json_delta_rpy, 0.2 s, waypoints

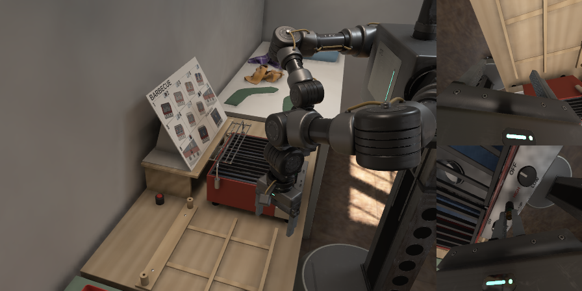R 360 53 133, 0 0 -100, -88 -47 0, 13. L 451 388 192, 0 0 -100, 76 -65 0, 94. Base. Camera 536 1084 859, 8 -84 -53, -99 -11 2

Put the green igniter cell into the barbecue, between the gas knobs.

{"right": {"position": {"x": 0.1, "y": 0.2, "z": -6.1}, "grip": 0.00}, "left": {"position": {"x": -0.2, "y": -0.1, "z": 0.1}}, "base": {"forward": -0.1, "left": 0.0, "turn_left": 0.0}}
